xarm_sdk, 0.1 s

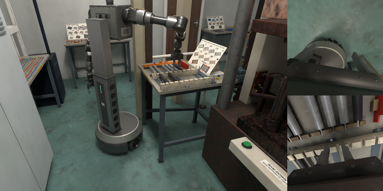R 366 -510 954, 0 0 -100, 82 -57 0, 36. L -20 385 562, 0 0 -100, 98 17 0, 110. Base. Camera -1108 -1339 1549, 67 57 -48, 64 -77 -2
right.set_servo_cartesian([365.8, -509.5, 953.6, -179.8, 0.0, 55.0])
right.set_gripper_position(277)
left.set_servo_cartesian([-20.0, 385.2, 561.6, -179.9, 0.2, 100.1])
left.set_gripper_position(850)
base.move(0.0, 0.0, 0.0)

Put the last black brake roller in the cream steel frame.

right.set_servo_cartesian([415.5, -488.3, 953.5, -179.9, -0.1, 55.0])
left.set_servo_cartesian([-19.8, 384.9, 561.6, -179.8, 0.2, 100.1])
base.move(0.1, 0.0, 0.0)
